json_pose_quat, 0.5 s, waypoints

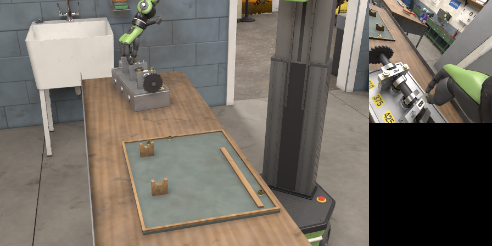R 420 -582 1019, 1 0 -100, 95 -31 1, 0, tips 8 38 125, 22 56 126, 7 44 70, -11 42 62. Base. Camera 1857 467 1562, -79 -44 -43, -48 88 -1
{"arm": {"position": [0.420, -0.582, 1.019], "rotation": [0.001, 0.810, 0.586, 0.004], "gripper": 0.000, "thumb": [0.008, 0.038, 0.125], "index": [0.022, 0.056, 0.126], "middle": [0.007, 0.044, 0.070], "ring": [-0.011, 0.042, 0.062]}, "base": [0.000, 0.000, 0.000]}

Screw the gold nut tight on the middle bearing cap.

{"arm": {"position": [0.421, -0.582, 1.019], "thumb": [0.018, 0.045, 0.122], "index": [0.018, 0.050, 0.124]}, "base": [-0.001, 0.000, 0.000]}
